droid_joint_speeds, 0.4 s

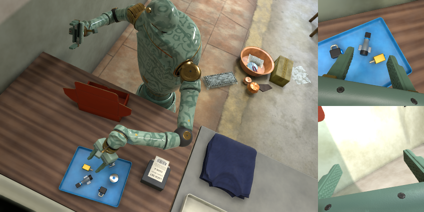R joints -1 51 8 124 -4 31 -38, 470 -272 310, 59 62 52, -35 -38 85, 110. L joints 82 51 -63 90 78 -83 62, 679 332 168, 63 2 -77, 2 -100 -1, 60. Torso joints 260. Base. Camera 746 609 1226, -41 -30 -86, -80 58 18

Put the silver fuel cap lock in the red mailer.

[0.93, 0.14, -1.11, 0.06, 0.36, -0.88, 0.65, 0.00, 0.00, 0.00, 0.00, 0.00, 0.00, 0.00, 0.00, 0.46, 0.000, 0.000, 0.000, 0.000]
